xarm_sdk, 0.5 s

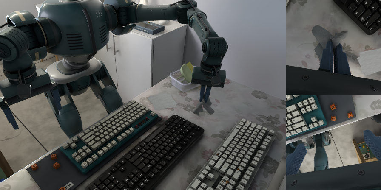R 375 -318 198, 0 0 -100, 0 -100 0, 110. L 575 208 104, 0 -1 -100, -83 -55 0, 5. Base. Camera 912 -395 599, -61 53 -59, 66 75 0
right.set_servo_cartesian([375.4, -318.4, 197.8, -180.0, 0.0, 0.0])
right.set_gripper_position(850)
left.set_servo_cartesian([575.0, 208.3, 103.5, 180.0, -0.3, -56.4])
left.set_gripper_position(37)
base.move(0.0, 0.0, 0.0)

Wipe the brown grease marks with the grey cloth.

right.set_servo_cartesian([375.4, -318.6, 197.6, -180.0, 0.0, 0.0])
left.set_servo_cartesian([587.1, 219.4, 34.3, 180.5, -0.6, -54.4])
left.set_gripper_position(0)
base.move(-0.2, 0.0, 0.0)
